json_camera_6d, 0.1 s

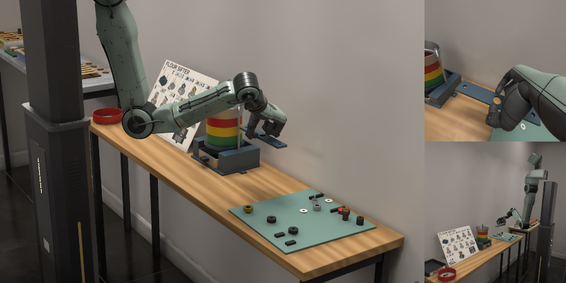R 158 -14 2220, -17 77 61, 87 -17 46, 17, tips 22 31 129, 23 80 131, 8 54 75, -14 52 67. Base. Camera 966, 0 -94 -35
{"arm": {"position": [0.158, -0.014, 2.220], "rotation": [-0.463, -0.612, 0.641, 0.870, -0.175, 0.461], "gripper": 0.017, "thumb": [0.022, 0.031, 0.129], "index": [0.023, 0.080, 0.131], "middle": [0.008, 0.054, 0.075], "ring": [-0.014, 0.052, 0.067]}, "base": [0.000, 0.000, 0.000]}

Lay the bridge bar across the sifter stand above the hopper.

{"arm": {"position": [0.137, -0.047, 2.249], "rotation": [-0.473, -0.613, 0.633, 0.864, -0.181, 0.471], "gripper": 0.001, "thumb": [0.023, 0.048, 0.122], "index": [0.026, 0.064, 0.124], "middle": [0.009, 0.054, 0.076], "ring": [-0.014, 0.051, 0.068]}, "base": [0.000, 0.000, 0.000]}
